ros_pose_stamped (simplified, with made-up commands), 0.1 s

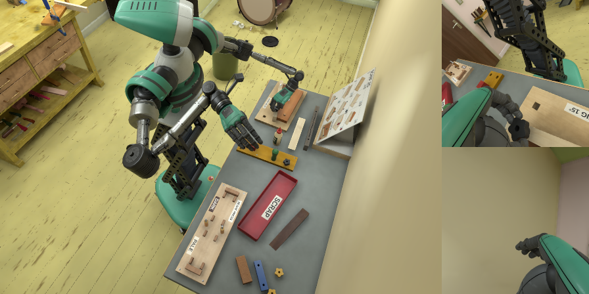R 479 -297 610, 81 -14 -57, 32 -71 63, 96, tips 15 -12 123, 21 106 124, 4 106 125, -13 107 122, -28 104 102. L 408 361 91, 0 0 -100, 53 85 0, 29, tips 15 -24 124, 24 -68 125, 6 -68 125, -10 -42 56, -22 -42 51. Base. Camera 627 -888 1375, -25 54 -81, 91 42 0
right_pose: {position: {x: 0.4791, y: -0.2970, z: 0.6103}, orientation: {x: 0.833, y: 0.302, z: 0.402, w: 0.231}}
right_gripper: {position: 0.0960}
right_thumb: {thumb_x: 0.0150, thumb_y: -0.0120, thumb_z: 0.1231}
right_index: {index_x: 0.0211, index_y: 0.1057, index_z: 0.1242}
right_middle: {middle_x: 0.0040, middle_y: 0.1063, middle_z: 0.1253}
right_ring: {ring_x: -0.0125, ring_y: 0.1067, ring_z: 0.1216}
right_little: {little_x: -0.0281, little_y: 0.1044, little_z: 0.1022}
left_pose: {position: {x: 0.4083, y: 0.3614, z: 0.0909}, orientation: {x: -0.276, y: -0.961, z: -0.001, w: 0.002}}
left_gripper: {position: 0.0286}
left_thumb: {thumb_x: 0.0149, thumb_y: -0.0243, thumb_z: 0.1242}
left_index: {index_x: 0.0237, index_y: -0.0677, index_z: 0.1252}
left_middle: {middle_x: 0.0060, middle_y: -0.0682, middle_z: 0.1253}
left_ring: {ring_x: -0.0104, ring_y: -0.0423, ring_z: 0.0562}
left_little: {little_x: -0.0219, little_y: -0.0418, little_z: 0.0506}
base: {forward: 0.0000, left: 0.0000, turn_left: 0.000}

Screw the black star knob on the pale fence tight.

right_pose: {position: {x: 0.4793, y: -0.2971, z: 0.6101}, orientation: {x: 0.833, y: 0.302, z: 0.402, w: 0.231}}
left_pose: {position: {x: 0.4085, y: 0.3614, z: 0.0906}, orientation: {x: -0.230, y: -0.973, z: -0.001, w: 0.002}}
left_gripper: {position: 0.0291}
left_thumb: {thumb_x: 0.0149, thumb_y: -0.0233, thumb_z: 0.1242}
left_index: {index_x: 0.0237, index_y: -0.0687, index_z: 0.1252}
left_middle: {middle_x: 0.0060, middle_y: -0.0692, middle_z: 0.1253}
left_ring: {ring_x: -0.0106, ring_y: -0.0425, ring_z: 0.0560}
left_little: {little_x: -0.0215, little_y: -0.0418, little_z: 0.0505}
base: {forward: 0.0000, left: -0.0001, turn_left: 0.000}
